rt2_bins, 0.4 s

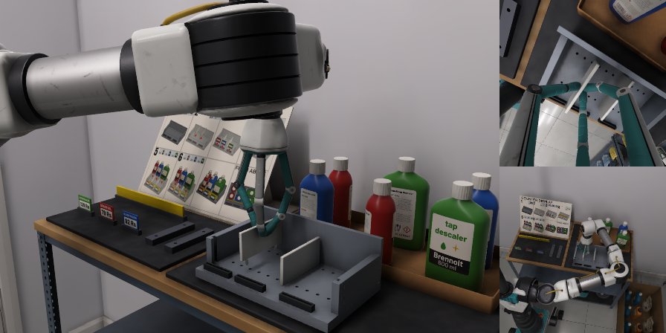R 511 -330 895, 0 0 -100, 4 -100 0, 1, tips 0 -10 199, 3 4 199, -5 4 198. Base. Camera -121 -872 1232, 72 65 -26, 67 -74 0

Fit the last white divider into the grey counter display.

0 133 126 123 135 127 132 237 128 128 128 128 128 128 128 128 128 128 128 128
